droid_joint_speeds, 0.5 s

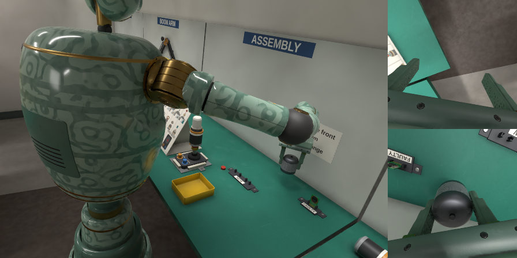R joints 57 69 -61 77 107 -95 31, 454 -529 111, 1 0 -100, -5 100 0, 57. L joints 71 77 -74 112 114 -103 92, 401 400 180, 0 1 -100, -42 91 1, 110. Torso joints 371. Base. Camera -451 -568 623, 80 42 -44, 50 -86 8

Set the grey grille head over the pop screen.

[0.19, 0.23, 0.14, 0.60, 0.38, -0.57, -0.83, 0.59, 0.00, 0.00, 0.00, 0.00, 0.00, 0.00, 0.00, 0.00, 0.000, 0.000, 0.000, 0.000]
